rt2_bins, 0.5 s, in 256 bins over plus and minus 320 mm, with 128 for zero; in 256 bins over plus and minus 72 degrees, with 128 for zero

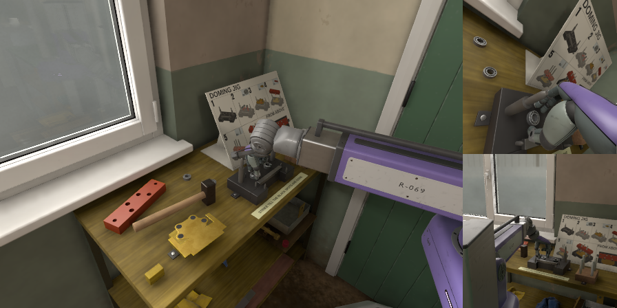R 621 -203 823, -14 -7 -99, 50 -86 -1, 37, tips 15 22 122, 23 75 123, 6 73 123, -8 31 76, -18 31 67. Base. Camera 479 520 1367, 25 -80 -55, -95 -31 3

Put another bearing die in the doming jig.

0 148 118 142 131 123 127 156 128 128 128 128 127 128 128 128 128 128 128 128 128 128 128 128 128 128
